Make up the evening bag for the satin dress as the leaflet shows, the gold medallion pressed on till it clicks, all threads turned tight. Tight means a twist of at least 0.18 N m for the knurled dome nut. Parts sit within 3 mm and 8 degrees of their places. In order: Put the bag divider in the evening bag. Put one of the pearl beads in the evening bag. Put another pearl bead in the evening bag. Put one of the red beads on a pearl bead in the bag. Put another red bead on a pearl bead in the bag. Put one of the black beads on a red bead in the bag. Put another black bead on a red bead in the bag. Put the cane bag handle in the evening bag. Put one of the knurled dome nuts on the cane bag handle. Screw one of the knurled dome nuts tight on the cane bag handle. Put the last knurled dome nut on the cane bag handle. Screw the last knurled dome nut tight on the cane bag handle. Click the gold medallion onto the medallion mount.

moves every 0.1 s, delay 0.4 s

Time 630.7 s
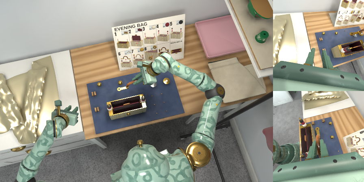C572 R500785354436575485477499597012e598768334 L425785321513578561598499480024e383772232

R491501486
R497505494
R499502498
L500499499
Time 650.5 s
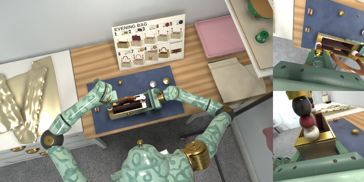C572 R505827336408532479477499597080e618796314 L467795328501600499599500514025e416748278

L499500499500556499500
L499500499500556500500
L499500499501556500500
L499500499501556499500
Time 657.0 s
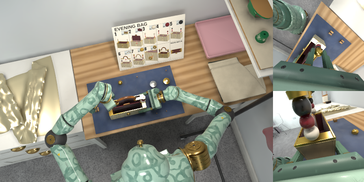C572 R505827336408532479477500597080e618796314 L467795328501600500448501586025e416758280

L500499500501558500500
L500499499501558499500
L500499499501557499500
L500499499501558499500
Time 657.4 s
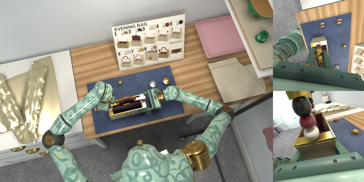C572 R505827336408532478477500597080e618796314 L467795328501600500529500596025e416752278

L500499499501558500500
L500499499501558500500
L500499499501558499500
L500499499500557499500e500497499
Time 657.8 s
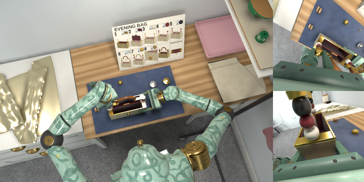C572 R505827336408532478477500597080e618796314 L467795328501600499590499543025e416748278

L500499499500557499500
L500499499500559499500
L500499499501558499500
L500499499501558500500
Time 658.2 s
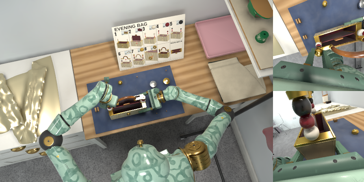C572 R505827336408532478477500597080e618796314 L467795328501600500592499462025e416743277

L499499500501558500500
L499499500501558500500
L499499500501558500500
L500499500501558500500
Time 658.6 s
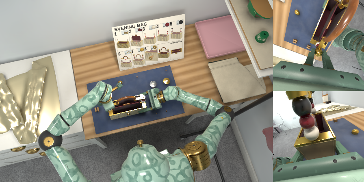C572 R505827336408532478477500597080e618796314 L467795328501600500534499406025e416742276

L500499500501558500500
L500499500501558500500
L500499500501558499500
L500500499500554499500
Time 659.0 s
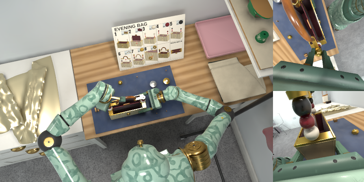C572 R505827336408532479477500597080e618796314 L467795328501600500444500417025e417738275

L500499499500535500500
L500499500500514500500
hold
hold
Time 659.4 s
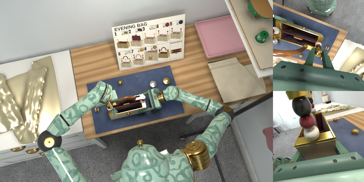C572 R505827336408532479477500597080e618796314 L467795328501600500403501476025e418736275

L500499499501499500510
hold
L500500499500496500500
L500500500499477500500
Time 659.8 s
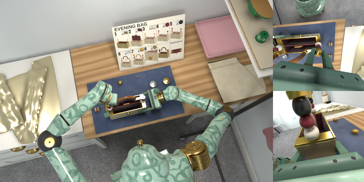C572 R505827336408532479477500597080e618796314 L467795328501600499400501507025e418736275

L501500500499456500500
L501499499500444501500
L500499499500443501500e498507501
L500499499500442500500
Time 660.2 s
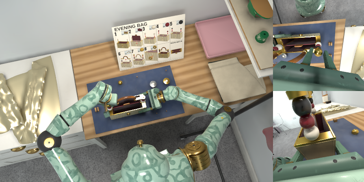C572 R505827336408532479477500597080e618796314 L467795328501600500400501505035e418736275

L500500499500442500500
L500499499500442500500
L500499499499442500500
L500499499499441500500
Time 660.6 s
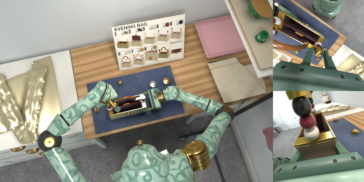C572 R505827336408532479477500597080e618796314 L467795328500600500421500439035e418737275

L500500500500442501500
L500500500500442501500
L501499499500442500500
L500499499500443500500e498509502
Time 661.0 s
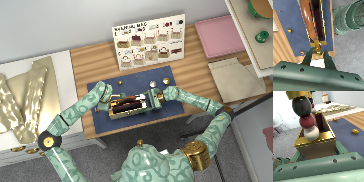C572 R505827337408532479477500597080e618796314 L467795328501600500493500400035e417740276

L500499499499442501500
L500500499499442501500
L501499499500443500500
L500499499500443500500
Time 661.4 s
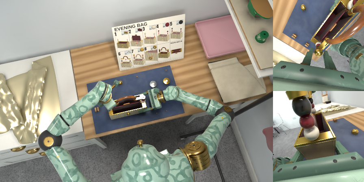C572 R505827337408532479477500597080e618796314 L467795328501600500577499436035e416743276

L500499499499443500500
L500500500499443501500e500513503
L501500499499442501500
L501500499500442501500
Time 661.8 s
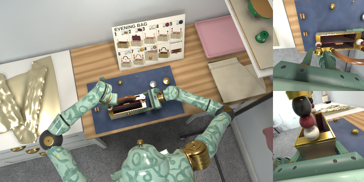C572 R505827337408532479477500597080e618797314 L467795328501600500600499504035e416746277

L500499499500442501500
L500499499499442500500
L500500499499443500500
L500499499500442501500
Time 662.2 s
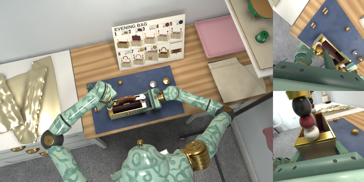C572 R505827337408532479478500597080e618796314 L467795328501600500564500577035e416750278

L500499499500442501500
L501499499499443500500
L501500499499446500500
L501500500500466500500
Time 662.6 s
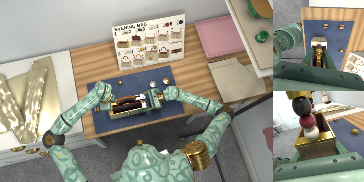C572 R505827337408532479478500597080e618796314 L467795328501600500486500599035e416754279

L500500499500487500500
L500499499
hold
hold
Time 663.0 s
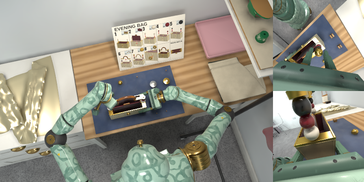C572 R505827337408532479478500597080e618796314 L467795328501600500418501557035e416759280

L500499499500501500482
hold
hold
hold
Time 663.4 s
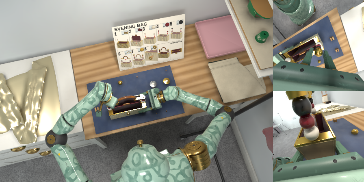C572 R505827337408532479478500597080e618796314 L467795328501600500412501547035e417759280

L500499499500503500500
L500499499501523500500
L500499499501544500500e499494499
L500500499501556500500
L501500500500558500500
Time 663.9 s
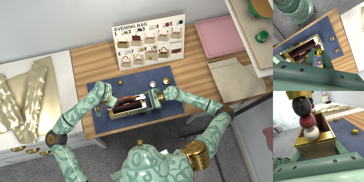C572 R505827336408532479477500597080e618796314 L467795328501600500413501549025e416759280

L501500499501558500500
L501500499501557500500
L500500499501559500500
L500500500500558500500
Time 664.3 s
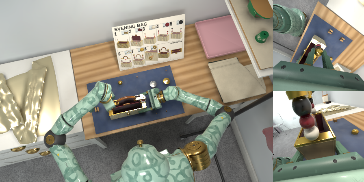C572 R505827336408532479477500597080e618797314 L467795328501600500457501590025e416757279

L500500499500557499500
L500500499501558499500
L500500499501557499500
L500500499501557500500
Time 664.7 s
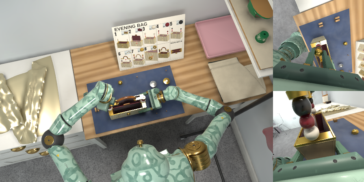C572 R505827336408532479477499597080e618797314 L467795328500600500538500592025e416751278

L500500499501558500500
L500500499501558499500e500496499
L500500499500557499500
L500500499500558499500
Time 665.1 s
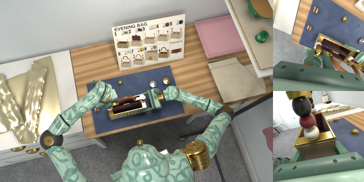C572 R505827336408532479477499597080e618797314 L467795328501600500594499534025e416747277

L500500499501558499500
L499500499501558499500
L499500499500558500500
L499500499500558500500
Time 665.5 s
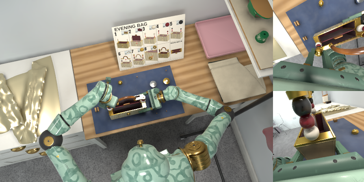C572 R505827336408532478477500597080e618796314 L467795328501600500588499453025e416744277

L499500499501558500500
L499500499501558500500
L499500500501557500500
L499500500501558500500
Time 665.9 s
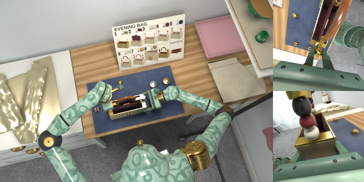C572 R505827336408532478477500597080e618796314 L467795328501600500524499403025e417741276

L499500500501558500500
L499500500501558500500
L500500500501558500500
L500500500501554500500
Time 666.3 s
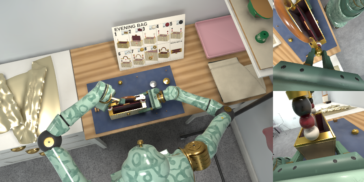C572 R505827336408532479477500597080e618796314 L467795328501600500444500417025e417738275

L500500500500535500500
hold
L500500500500502500500
hold
